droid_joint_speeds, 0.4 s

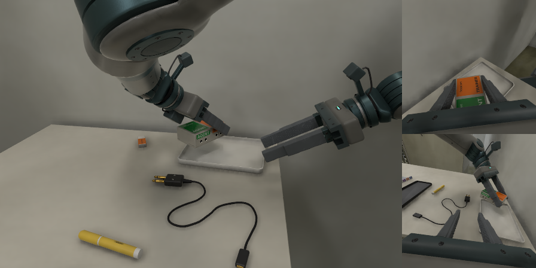R joints 10 21 -59 116 -12 -47 -145, 496 71 100, 69 55 -47, 62 -79 0, 54. L joints 61 25 -89 58 -49 48 -88, 692 38 84, 0 -78 -63, -100 0 0, 70. Torso joints 868. Camera 207 529 372, 67 -61 -41, -68 -73 -1

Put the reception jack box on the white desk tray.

[-0.05, 0.07, 0.00, 0.11, -0.02, -0.02, 0.01, 0.58, -0.13, -0.31, 0.07, -0.52, 0.02, 0.24, -0.35, 0.54, 0.000]
